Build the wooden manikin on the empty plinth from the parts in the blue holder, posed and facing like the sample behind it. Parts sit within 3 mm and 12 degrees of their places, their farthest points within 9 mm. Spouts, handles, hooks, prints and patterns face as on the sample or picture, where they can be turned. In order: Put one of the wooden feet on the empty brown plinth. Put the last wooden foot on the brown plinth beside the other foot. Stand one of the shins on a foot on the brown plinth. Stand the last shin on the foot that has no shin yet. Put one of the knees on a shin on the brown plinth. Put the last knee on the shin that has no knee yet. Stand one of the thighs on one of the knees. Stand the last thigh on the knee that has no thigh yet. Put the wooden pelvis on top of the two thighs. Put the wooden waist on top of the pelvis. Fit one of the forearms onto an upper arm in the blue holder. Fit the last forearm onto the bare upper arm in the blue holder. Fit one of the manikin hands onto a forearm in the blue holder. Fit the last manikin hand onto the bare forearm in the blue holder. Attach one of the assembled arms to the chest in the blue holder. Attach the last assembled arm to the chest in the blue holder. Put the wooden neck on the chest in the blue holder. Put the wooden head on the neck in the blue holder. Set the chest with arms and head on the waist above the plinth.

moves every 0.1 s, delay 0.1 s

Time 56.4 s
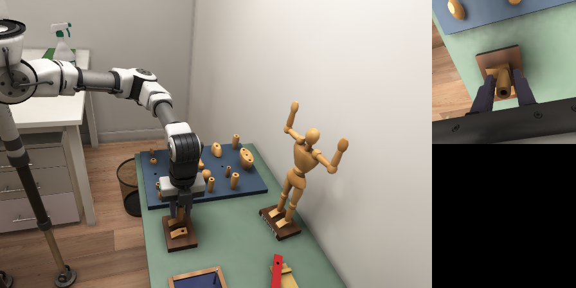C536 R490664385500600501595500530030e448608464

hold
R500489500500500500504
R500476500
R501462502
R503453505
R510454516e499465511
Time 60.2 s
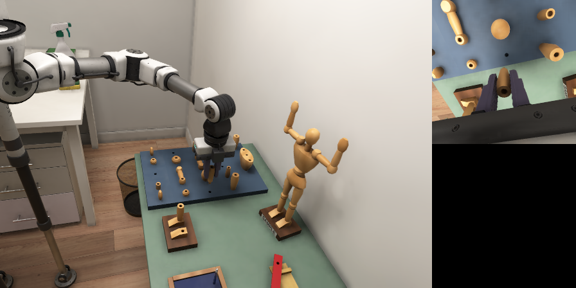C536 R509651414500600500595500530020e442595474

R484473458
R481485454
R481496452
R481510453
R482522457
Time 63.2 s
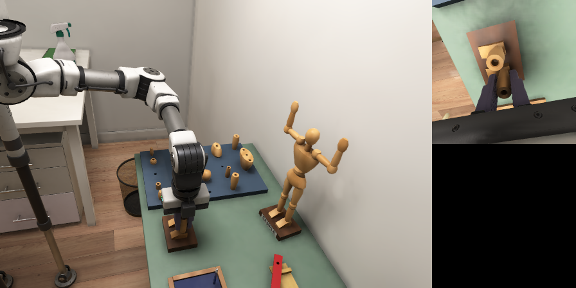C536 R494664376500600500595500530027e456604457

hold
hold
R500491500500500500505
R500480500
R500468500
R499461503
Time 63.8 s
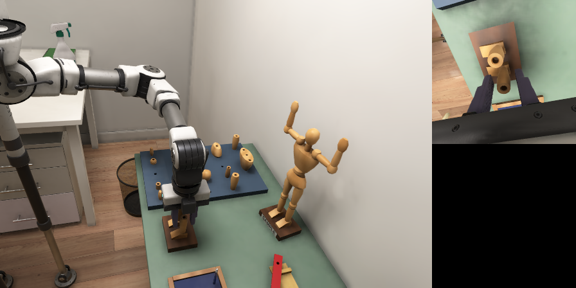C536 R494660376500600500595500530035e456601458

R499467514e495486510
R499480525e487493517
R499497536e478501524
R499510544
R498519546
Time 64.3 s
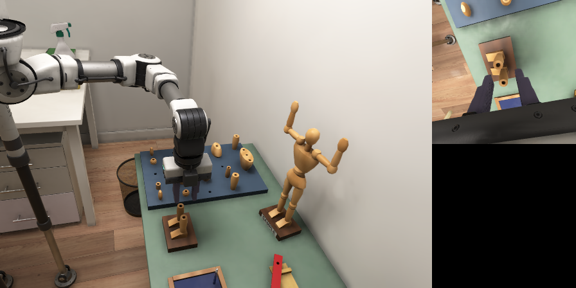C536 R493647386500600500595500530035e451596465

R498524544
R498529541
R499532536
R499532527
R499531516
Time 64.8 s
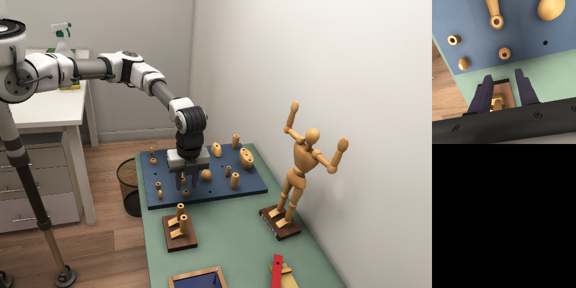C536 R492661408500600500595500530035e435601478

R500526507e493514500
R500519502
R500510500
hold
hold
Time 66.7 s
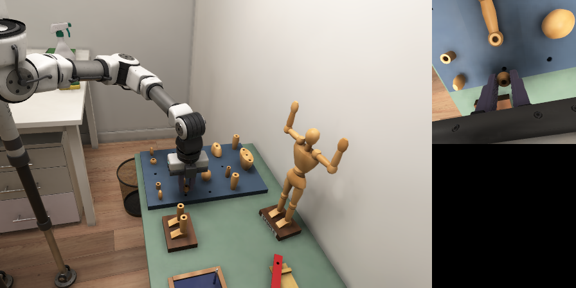C536 R492665412500600500595500530020e432602479

R498466461
R498474455e532494477
R497482456
R498492465
R499499476
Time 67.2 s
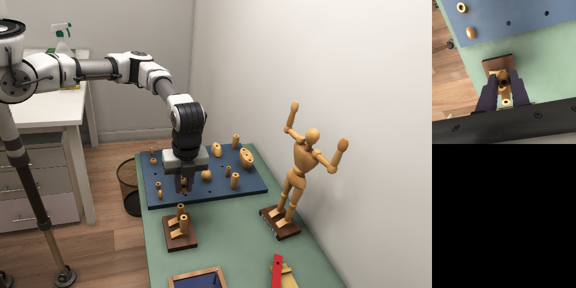C536 R491648391500600501595500530020e447596469

R499502488
hold
R500500500
hold
R500501500
R500504500
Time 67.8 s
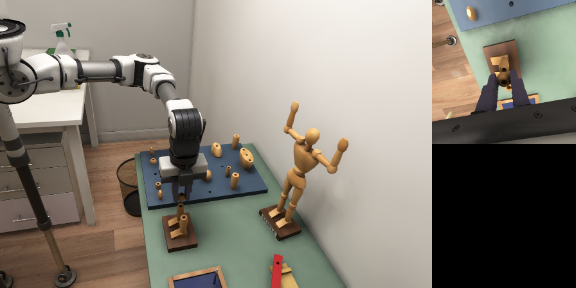C536 R490648385500600500595500530020e451596465

R500508500
R500510500
R500510500
R500510500
R500510500
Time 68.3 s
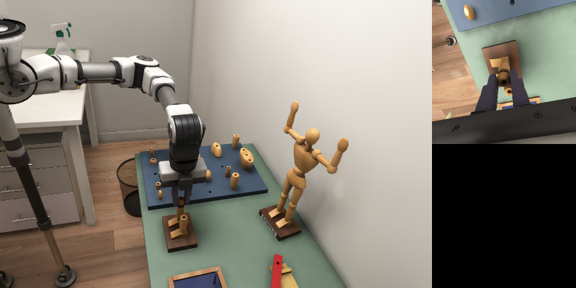C536 R490652385500600500595500530020e451598465

R500512500
R500514500
hold
hold
R500507500
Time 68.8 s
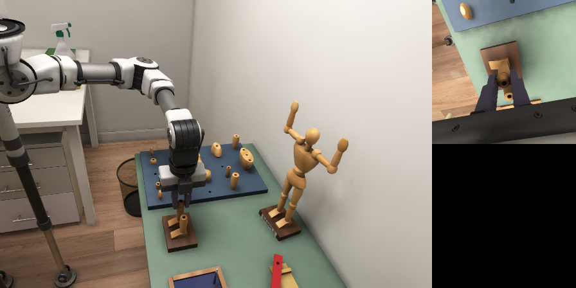C536 R490655385500600500595500530021e450599465

hold
R500506500
R500503500
R500500500500500500511
hold
R500499500
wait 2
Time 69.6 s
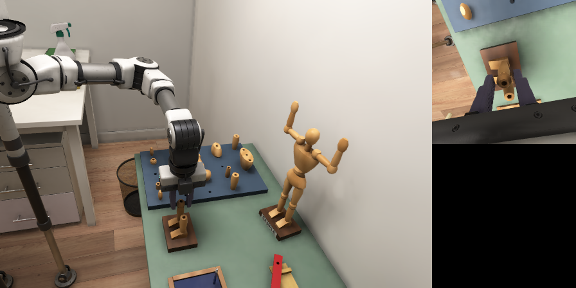C536 R490655385500600500595500530031e450599465

hold
R500491500500500500504
R499480501
R497473506
R494472514e491490511
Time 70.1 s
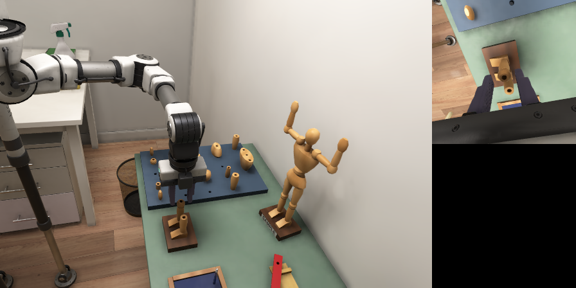C536 R490649385500600500596500530035e451597466

R487480527
R481491540
R478501545
R478507546
R478511545e451508526
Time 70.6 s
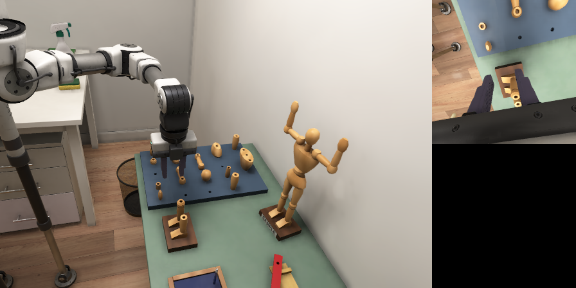C536 R481643403500600500596500530035e437594478

R478514545e449511522
R479517544e448508519
R479518543e448506515
R479520543
R480522542
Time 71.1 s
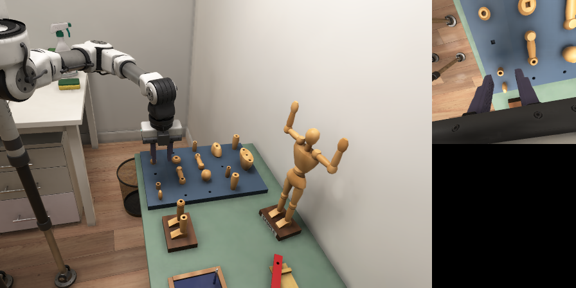C536 R470652427500600500596500530035e408598490

R480524541
R481526537
R486529528
R492530518e481512497
R497526508e492513497
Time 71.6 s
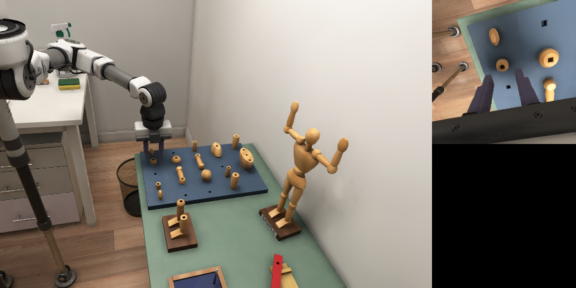C536 R461666446500600500595500530035e384601492

R499519502e497509498
R500511500e500505499
hold
R500500500
hold
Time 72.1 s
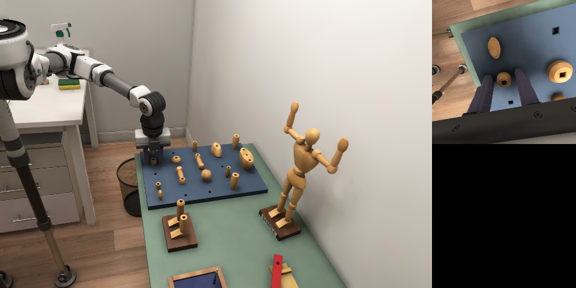C536 R460673447500600500595500530035e382605491

hold
hold
R500500500500500500465
hold
hold
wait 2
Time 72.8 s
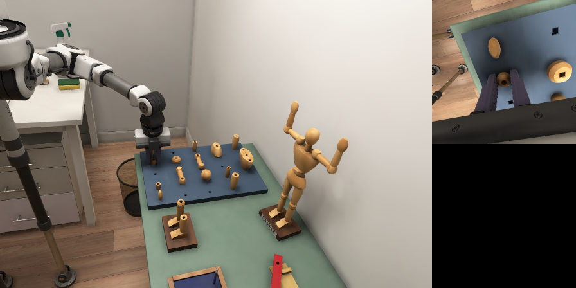C536 R460673447500600500595500530021e382605491

hold
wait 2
R500491500
R500480499
R503467494
R506459488
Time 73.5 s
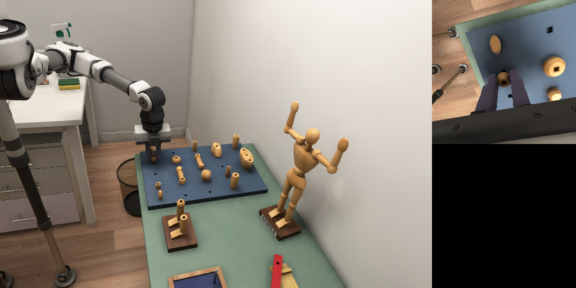C536 R460667447500600500595500530020e382603492

R511459477e527489502
R515464467e539491500
R518471459e549491497
R520476456e554492493
R522480455
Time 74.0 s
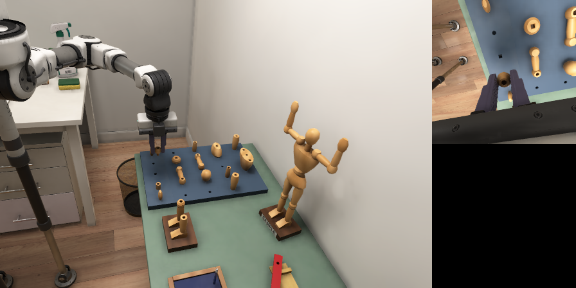C536 R468648431500600500596500530020e399596492

R522484454
R522487453
R522490452499500500500
R522492452
R522495452e549500468
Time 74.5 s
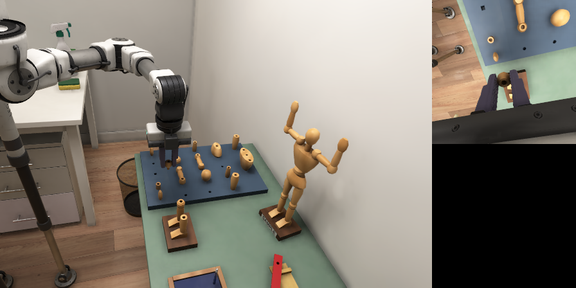C536 R479640406500600500595500530020e429591483

R522500452
R522504452
R521511456
R518517462
R511519475
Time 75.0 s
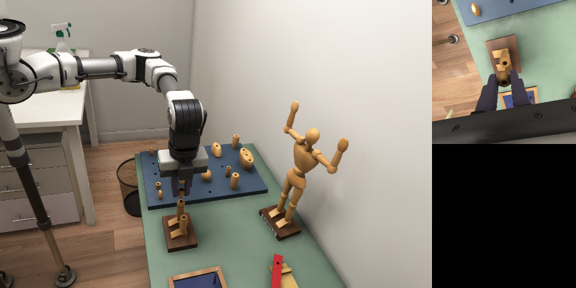C536 R491642380500600500595500530020e453591464

R505517488
R502511497
R500504500500500500500
R500500500
hold
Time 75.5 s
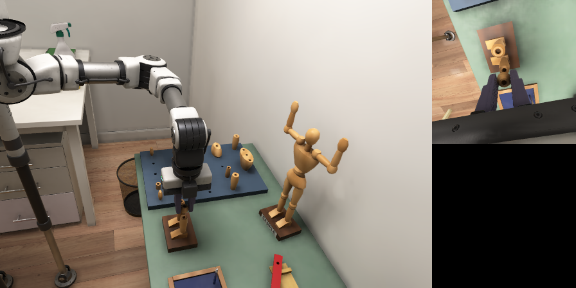C536 R493648375500600500595500530020e458594458

R500500500
R500504501
R500508501
R500510500
R500510500
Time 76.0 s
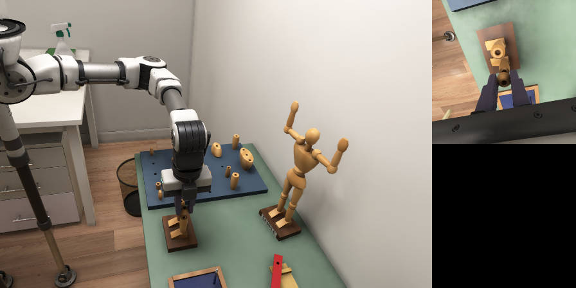C536 R493650376500600500595500530020e457595458

R500510500
R500511500
R500513500
R500514500
hold
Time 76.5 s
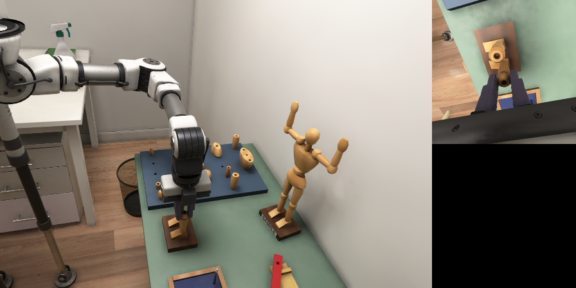C536 R493654375500600500595500530021e457597458

hold
hold
R500503500
R500500500501500501511
hold
R499499500500500500500
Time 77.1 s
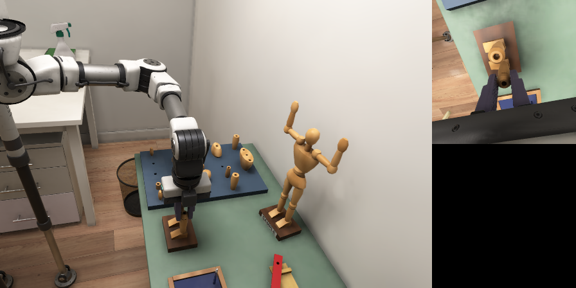C536 R493655375500600501595500530020e457597458

hold
hold
hold
hold
hold
hold
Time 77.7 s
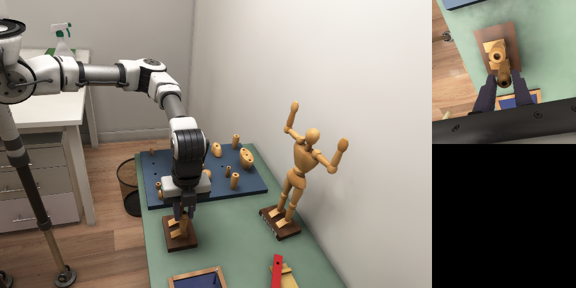C536 R493655375500600500595500530031e457597458

hold
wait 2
R500491500500500500509
R501480501e501495500
R504470505e500489503
R509465511
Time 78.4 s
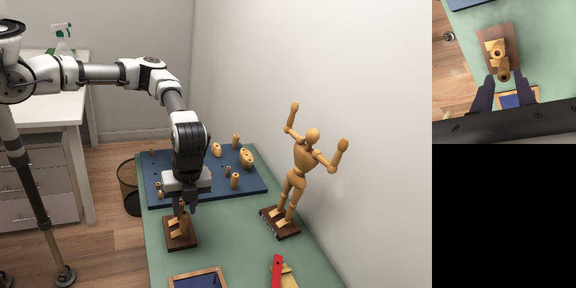C536 R493649376500600500595500530031e457596458

R517465522
R523471531
R527483536
R529494539
R530503541
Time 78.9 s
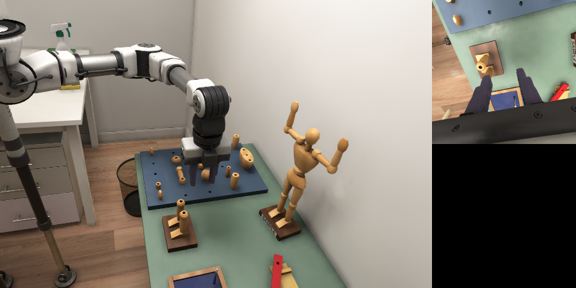C536 R504635390500600500596500530040e454587463

R530510541
R530516539
R529520538
R527524537
R526526535e498514500
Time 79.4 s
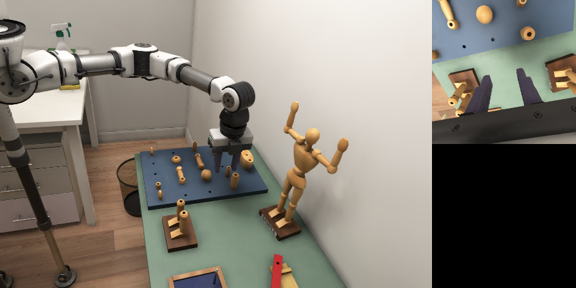C536 R521642412499600500595501530040e451589467

R523529531
R519531525
R512533515
R504535506
R501530501
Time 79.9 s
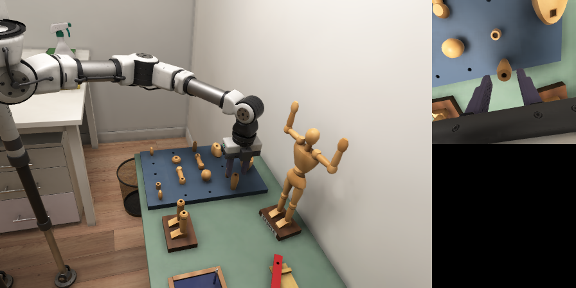C536 R530659424499600500595501530040e451596466

R500521500
R500510499
hold
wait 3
R500500500500500500460
hold
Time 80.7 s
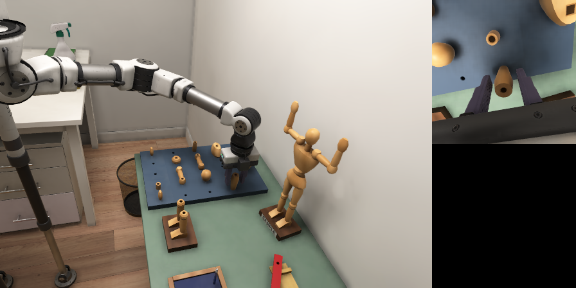C536 R531666425500600500595500530040e450600465

hold
hold
hold
hold
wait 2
R500492500
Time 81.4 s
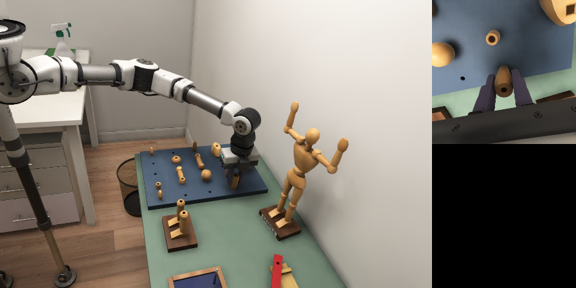C536 R531666424500600500595500530025e450600465

R499481500
R497467498
R494458493
R486457485
R478462478e496487506
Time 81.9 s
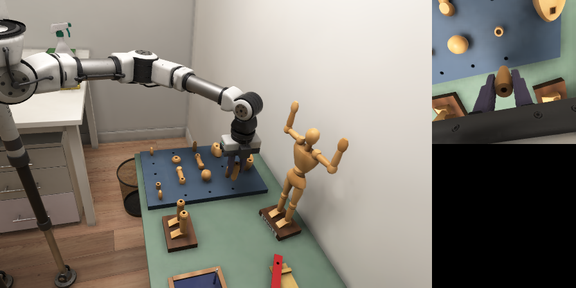C536 R528651422500600500595500530025e450594467

R472469472
R469476468
R466483465
R464488464
R464492463
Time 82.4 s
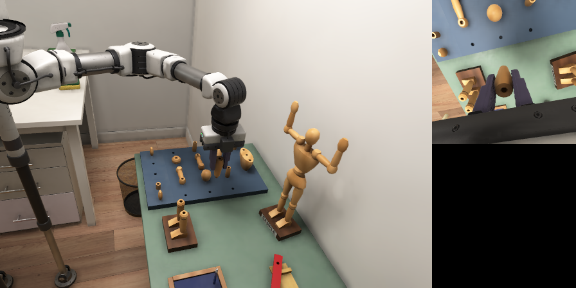C536 R514638408500600500595500530025e448588469

R464496463
R465500464
R468502468
R475503476e506507493
R484504484e504508495
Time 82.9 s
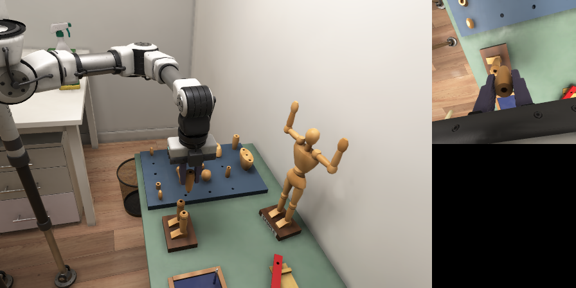C536 R493636388500600501596500530025e451588467

R492503492e503503496
hold
R500500500
hold
R500501500
R500504500
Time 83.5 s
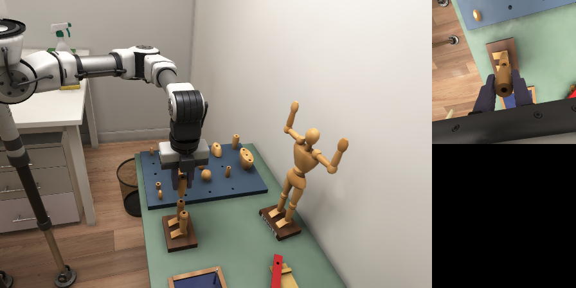C536 R490637385500600500595500530025e452589466

R501508499500500499500
R501509500
R500509500
R500510500
R500511500
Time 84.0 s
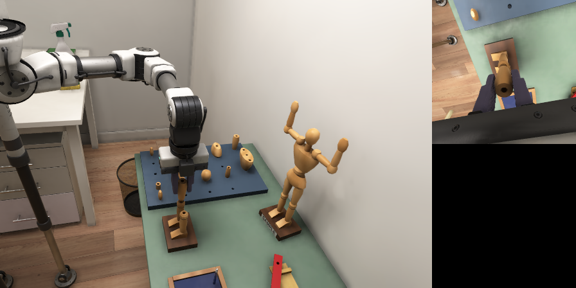C536 R490641385501600500595499530025e452591466

R500513500
R500514500
R500511500
hold
hold
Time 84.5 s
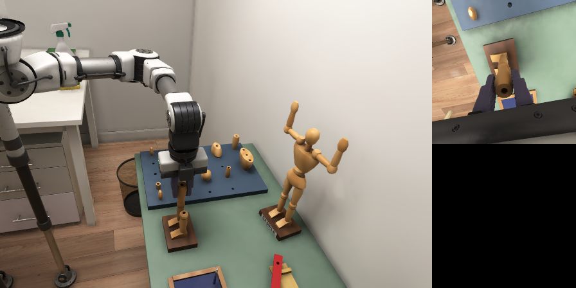C536 R490644385501600500595499530025e451593466

R500504500
R500500500500500500511
R500499500
hold
hold
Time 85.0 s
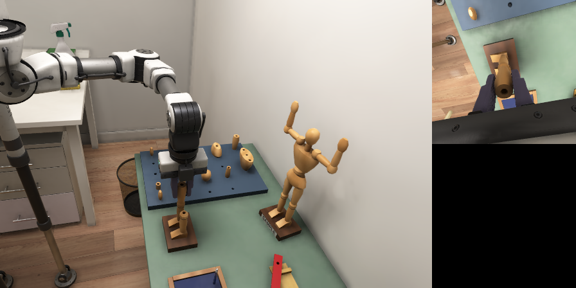C536 R490644385501600500595499530025e451593466

hold
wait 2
R500499500
hold
hold
R500490500500500500504
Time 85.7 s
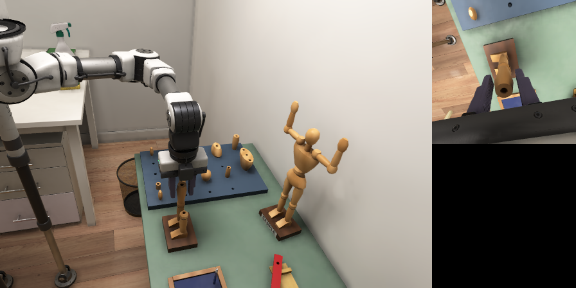C536 R490644385501600500595499530036e451592466

R500478501
R501464503
R503455507e500468503
R509458519
R515467532e484473515
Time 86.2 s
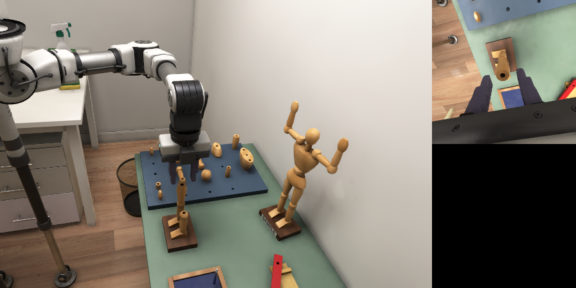C536 R491630386501600500595499530040e451583467

R519479542e481483516
R521488547e481495516
R522496548e482500515
R522501548e481486513
R521505548e483487511
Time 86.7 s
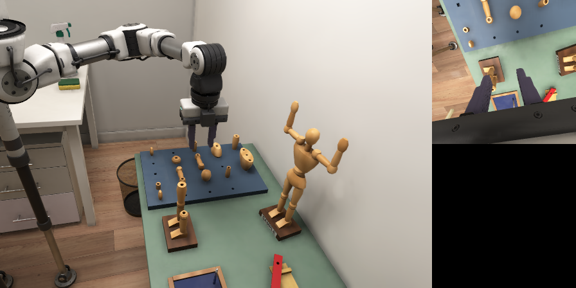C536 R501619408501600500596499530040e442576475

R521507549
R522510548500500500500
R521512547
R521513547
R521516547
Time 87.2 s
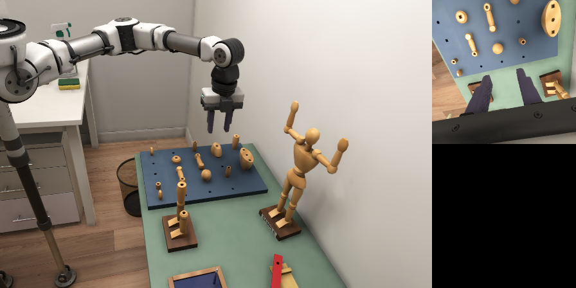C536 R513623434500600499596500530040e435575479

R520518546
R520519545
R520521544
R520524543501500500500
R519527541
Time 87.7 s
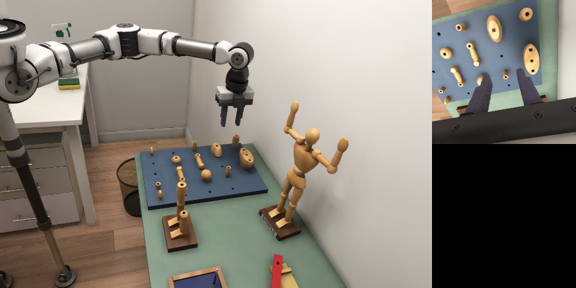C536 R524633459500600499596500530040e436580479

R518530539500500500500
R516535535
R513540529
R509544517501500500500
R504544506
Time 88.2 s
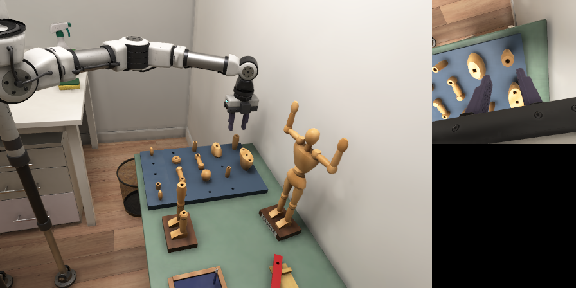C536 R532648477500600498596501530040e443588474

R501535500
R500524500
R501512500
hold
hold
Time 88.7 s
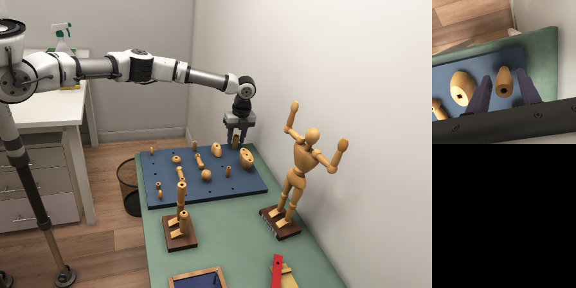C536 R534666481500600499595501530040e446595471

hold
hold
R500500499500500500460
hold
hold
hold
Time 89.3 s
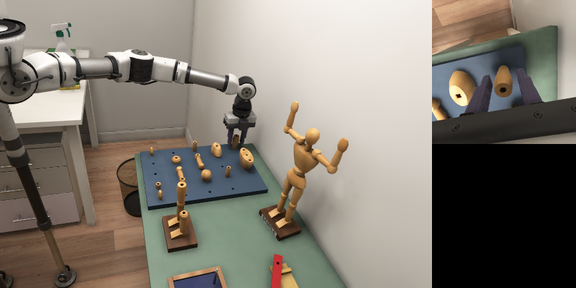C536 R534666480500600499595500530039e446595471

hold
hold
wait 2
R500490500
R499480499
R497468494
